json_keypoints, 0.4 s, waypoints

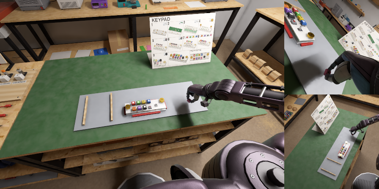R 368 -407 43, 5 0 -100, 99 10 5, 5, tips 12 24 105, 14 48 106, 6 37 55, -8 34 50, -17 33 45. Base. Head -24 52. Camera 118 -34 558, 57 -25 -78, -40 -92 0
{"arm": {"points": [362.5, -406.9, 163.3, 355.7, -407.9, 42.8, 380.9, -405.3, 44.1], "thumb": [12.1, 24.4, 105.1], "index": [13.6, 48.1, 106.5], "middle": [5.7, 36.6, 55.3], "ring": [-7.9, 33.6, 50.0], "little": [-17.5, 33.0, 45.1]}, "base": [0.0, 0.0, 0.000], "head": [-0.412, 0.900]}

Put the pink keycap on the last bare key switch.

{"arm": {"points": [372.5, -368.2, 173.8, 369.2, -371.0, 53.5, 384.8, -358.6, 54.4], "thumb": [13.7, 35.3, 102.7], "index": [15.2, 37.1, 103.1], "middle": [5.7, 37.6, 53.8], "ring": [-8.0, 33.7, 49.5], "little": [-17.5, 33.9, 43.8]}, "head": [-0.410, 0.901]}
